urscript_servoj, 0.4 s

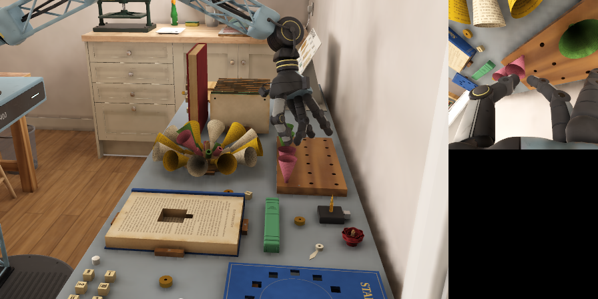R joints -2 59 2 58 -31 64 -28, 962 -64 936, 8 -43 -90, 71 66 -25, 13, tips 0 -20 175, 30 125 157, 0 17 178, -30 125 156. Torso joints 488. Base. Camera 831 -1224 1379, -4 92 -38, 100 4 0
servoj([-0.0428, 1.0245, 0.0386, 1.0050, -0.5371, 1.1141, -0.4962])
rq_move(232)
set_thumb([0.000, -0.020, 0.175])
set_index([0.030, 0.125, 0.157])
set_middle([0.000, 0.017, 0.178])
set_ring([-0.030, 0.125, 0.156])
set_torso([0.488])
set_base([0.000, 0.000, 0.0000])

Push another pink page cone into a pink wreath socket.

servoj([-0.0479, 1.0383, 0.0295, 1.0073, -0.5454, 1.0988, -0.4858])
rq_move(233)
set_index([0.030, 0.124, 0.157])
set_base([0.000, 0.000, 0.0002])
